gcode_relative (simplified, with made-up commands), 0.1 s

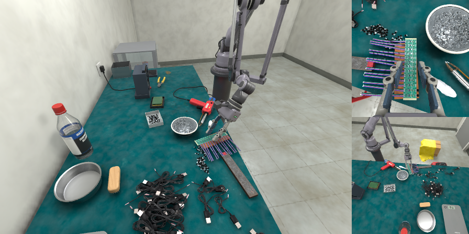R 438 176 781, 49 -26 -83, -47 -88 0, 38. Camera 934 398 1282, -60 -52 -61, -63 77 -4

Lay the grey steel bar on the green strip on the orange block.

G91 G1 X-0.1 Y-0.1 Z5.2 A0.0 B0.0 C0.2 S43.9
